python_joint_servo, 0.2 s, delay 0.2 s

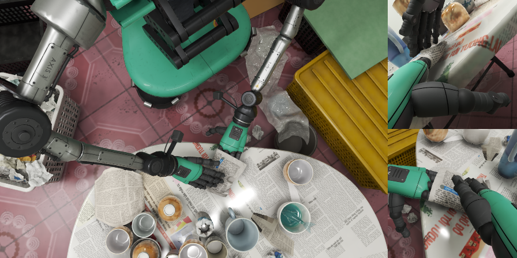R joints 104 70 -132 101 165 -5 -59, 461 -249 425, -22 40 -89, 95 30 -10, 30, tips 55 104 75, 27 143 97, 6 154 101, -18 145 97, -40 123 85. L joints 55 7 -82 60 -73 -4 108, 497 -171 348, 23 -37 -90, -45 78 -43, 96, tips 83 -8 103, 27 -144 97, 5 -152 103, -17 -143 100, -37 -120 89. Torso joints 37. Camera 495 -291 1375, -12 9 -99, 58 81 0
right.servo_j([1.807, 1.221, -2.308, 1.770, 2.880, -0.083, -1.026])
right.gripper.move(0.030)
right.move_thumb(0.055, 0.104, 0.075)
right.move_index(0.027, 0.143, 0.097)
right.move_middle(0.006, 0.154, 0.101)
right.move_ring(-0.018, 0.145, 0.097)
right.move_little(-0.040, 0.123, 0.085)
left.servo_j([0.966, 0.127, -1.439, 1.042, -1.274, -0.071, 1.890])
left.gripper.move(0.096)
left.move_thumb(0.083, -0.008, 0.103)
left.move_index(0.027, -0.144, 0.097)
left.move_middle(0.005, -0.152, 0.103)
left.move_ring(-0.017, -0.143, 0.100)
left.move_little(-0.037, -0.120, 0.089)
torso.move(0.037)

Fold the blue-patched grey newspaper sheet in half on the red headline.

right.servo_j([1.692, 1.199, -2.203, 1.723, 2.880, -0.083, -1.005])
right.move_thumb(0.056, 0.104, 0.075)
right.move_index(0.026, 0.143, 0.097)
right.move_middle(0.002, 0.153, 0.103)
right.move_ring(-0.017, 0.145, 0.097)
right.move_little(-0.040, 0.123, 0.086)
left.servo_j([0.961, 0.121, -1.432, 1.027, -1.384, -0.063, 1.999])
left.move_index(0.027, -0.143, 0.098)
left.move_middle(0.004, -0.151, 0.104)
left.move_little(-0.037, -0.117, 0.092)
